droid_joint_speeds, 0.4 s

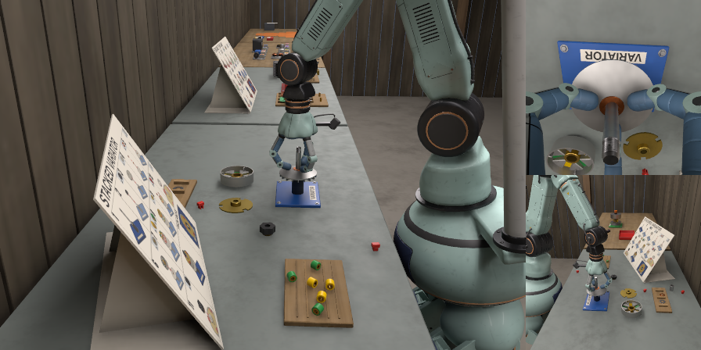R joints 25 4 133 7 35 -93, 274 -140 73, -3 0 -100, 46 89 -1, 33, tips 0 -25 133, 21 12 133, -21 12 133. Torso joints 192. Base. Camera 306 1012 512, 5 -93 -37, -100 -5 0

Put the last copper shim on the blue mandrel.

[0.01, -0.07, -0.02, -0.01, 0.08, 0.01, 0.66, 0.000, -0.018, 0.005, 0.024, 0.014, 0.013, -0.024, 0.015, 0.013, 0.000, 0.000, 0.000, 0.000]
